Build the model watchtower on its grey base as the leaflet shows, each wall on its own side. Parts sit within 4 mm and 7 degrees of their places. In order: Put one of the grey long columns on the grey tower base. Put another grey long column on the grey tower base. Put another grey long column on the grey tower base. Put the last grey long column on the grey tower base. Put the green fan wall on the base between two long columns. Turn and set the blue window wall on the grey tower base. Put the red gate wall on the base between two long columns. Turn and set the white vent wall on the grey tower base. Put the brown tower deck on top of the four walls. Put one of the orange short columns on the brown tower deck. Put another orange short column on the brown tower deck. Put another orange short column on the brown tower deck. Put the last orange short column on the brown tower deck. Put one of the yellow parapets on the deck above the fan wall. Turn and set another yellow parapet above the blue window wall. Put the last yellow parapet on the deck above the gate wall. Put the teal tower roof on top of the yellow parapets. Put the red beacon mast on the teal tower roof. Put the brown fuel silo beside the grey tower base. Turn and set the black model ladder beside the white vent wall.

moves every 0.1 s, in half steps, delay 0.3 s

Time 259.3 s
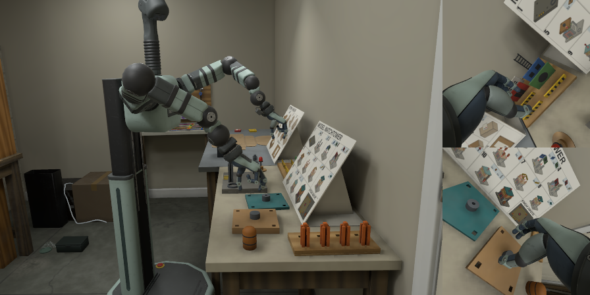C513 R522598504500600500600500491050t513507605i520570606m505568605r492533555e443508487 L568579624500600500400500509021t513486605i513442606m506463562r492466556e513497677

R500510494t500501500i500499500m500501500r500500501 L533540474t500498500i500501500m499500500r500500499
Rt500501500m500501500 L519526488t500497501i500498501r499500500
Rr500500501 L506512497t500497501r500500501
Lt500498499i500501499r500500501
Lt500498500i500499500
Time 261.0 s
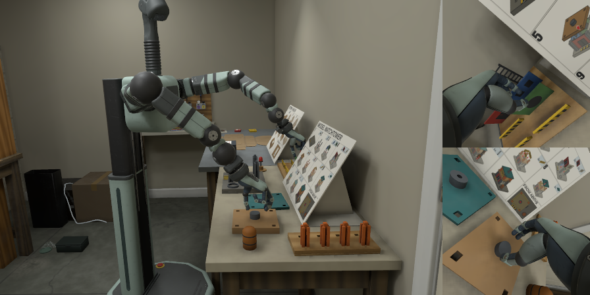C513 R525608494499600500600501494044t513511605i520567606m505567605r492533556e448513488 L584595611500600500400500504007t513475605i513447605m505463562r492466556e519512656

L498534507
L497522503
hold
hold
Lt499498500i499501500m501500500
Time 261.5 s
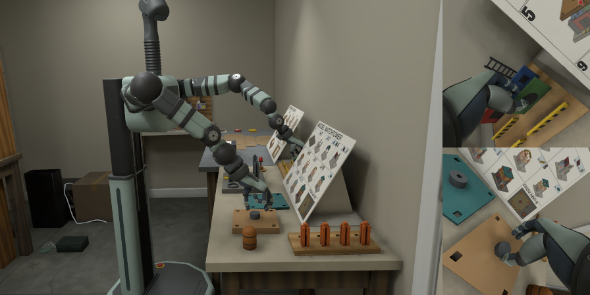C513 R525608494499600500600501494044t513511605i520567606m505567605r492533556e448513488 L585603612500600500400500503007t513475605i513447605m505463562r492466556e519516655

Lt500495500i500504500
Lt500494500i500505500
Lt500494500i501505500
Lt500494500i501505500
Lt500494500i501505500
Lt500496500
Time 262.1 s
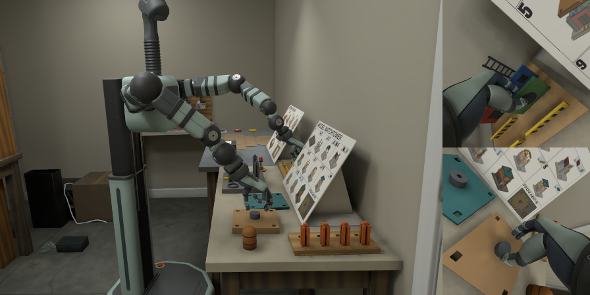C513 R525608494499600500600501494044t513511605i520567606m505567605r492533556e448513488 L585603612500600500400500503001t513470605i513451606m506463562r492466556e519517655

L497484503t500496498i500504498m500500499r500500499
L497464503t500497498m500500498r500500498
L497438503m500500498
L493420501m500500498r500500498
L473416495e491450514
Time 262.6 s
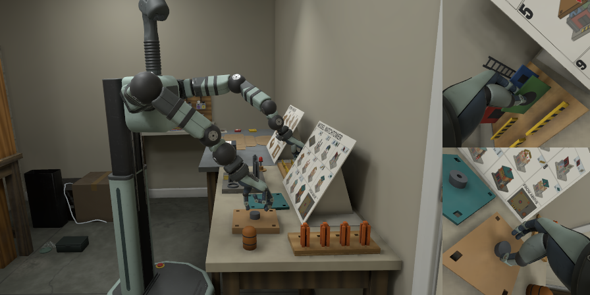C513 R525608494499600500600501494044t513511605i520567606m505567605r492533556e448513488 L585602612500600500400500503000t513467605i514453606m506463562r492466556e519516655

L446426488e490452515
L425444483e489456511
L410460479e489462503
L406470477e489468494
L404472476e489470489
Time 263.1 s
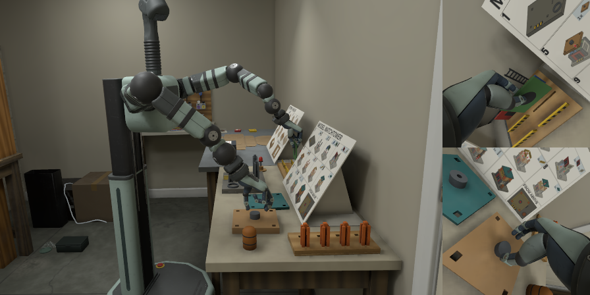C513 R525608494499600500600501494044t513511605i520567606m505567605r492533556e448513488 L579583610501600499400501503000t513467605i514454605m506463560r492466553e517503660

L404472476501502501500e488470481
L406472477e482462470
L410480479e477458461
L417490480e474462456
L442508486e479476459
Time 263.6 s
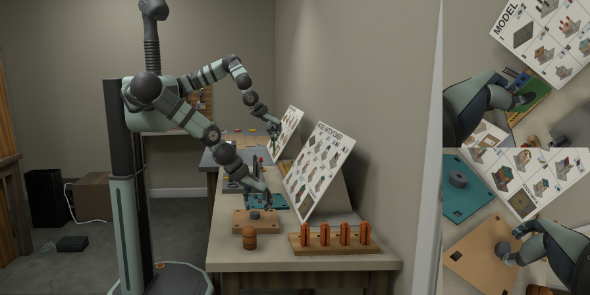C513 R525608494499600500600501494044t513511605i520567606m505567605r492533556e448512488 L554574603501600500400501504000t513467605i514454605m506463560r492466553e514493659

L472524494e493496470
L490520501e502506484
hold
hold
hold
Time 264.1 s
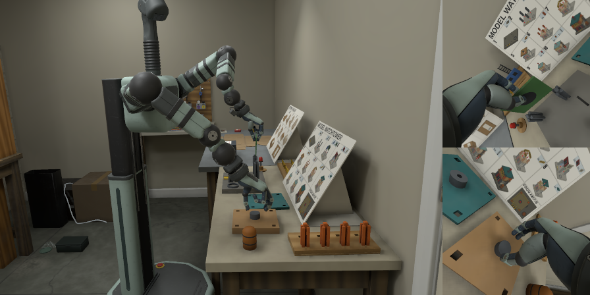C513 R525608494499600500600501494044t513511605i520567606m505567605r492533556e448512488 L536575598500600500400500504000t513467605i514454605m506463560r492466553e508485648

hold
L499500501
hold
hold
hold
